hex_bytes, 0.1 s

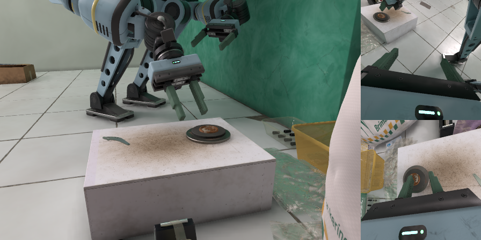R 21 151 514, 33 74 -58, -92 12 -38, 40. L 92 36 920, -62 52 -59, -72 -7 69, 110. Camera 310, -1 31 95, 100 2 0

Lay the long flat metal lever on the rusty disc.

80D86D7E07647D398AAE3800800800800800800000
